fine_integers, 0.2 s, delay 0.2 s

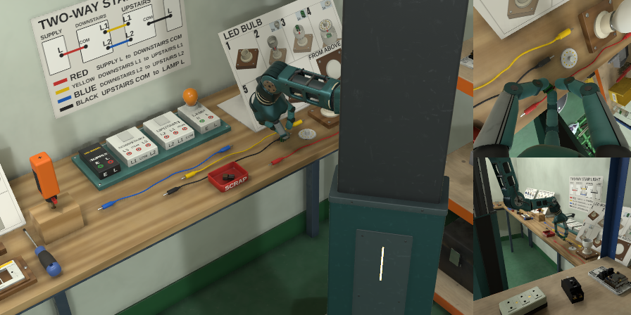R 304 310 62, 35 -27 -90, -17 -96 22, 14, tips 0 -16 152, 13 7 151, -13 8 152. Base. Camera -1312 -44 1240, 76 23 -61, 25 -97 -6
30410,31031,6193,28338,-1870,5469,1380,0,-1555,15213,1258,726,15135,-1344,776,15236,0,0,0

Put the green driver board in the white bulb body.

36508,27438,11207,28232,-2200,5388,1084,0,-1374,15144,1248,678,15120,-1088,601,15160,-9,0,2
